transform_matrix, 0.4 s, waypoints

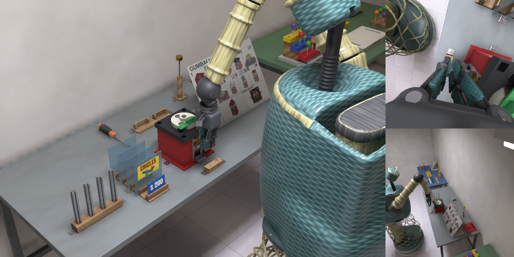R 482 74 133, 1 0 -100, 98 19 0, 8. Base. Camera -712 978 1191, 68 -48 -55, -58 -82 0
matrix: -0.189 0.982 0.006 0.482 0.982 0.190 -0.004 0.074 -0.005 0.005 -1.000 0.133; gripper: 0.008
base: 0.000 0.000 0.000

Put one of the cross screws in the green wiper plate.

matrix: -0.134 0.991 0.003 0.495 0.991 0.134 -0.004 0.069 -0.004 0.002 -1.000 0.224; gripper: 0.000
